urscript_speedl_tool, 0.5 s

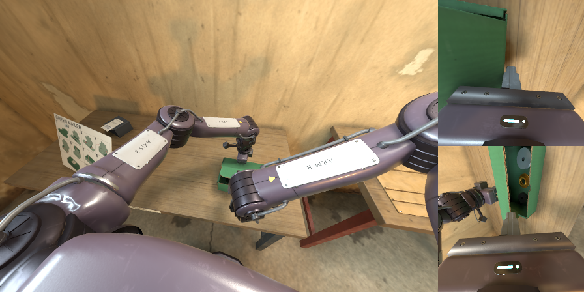R 76 509 276, 2 71 70, -16 70 -70, 0. L 124 649 481, 5 98 20, 21 -21 95, 0. Base. Head 20 48. Camera 709, 0 74 67, 100 0 0

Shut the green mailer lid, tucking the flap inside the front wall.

speedl(in_tool([0.008, 0.063, 0.064, 0.00, 0.00, 0.00]), a=5) # right
rq_move(255) # right
speedl(in_tool([0.000, 0.002, 0.001, -0.01, 0.00, 0.00]), a=5) # left
rq_move(254) # left
set_base([0.000, 0.000, 0.000])
set_head([0.00, 0.00])
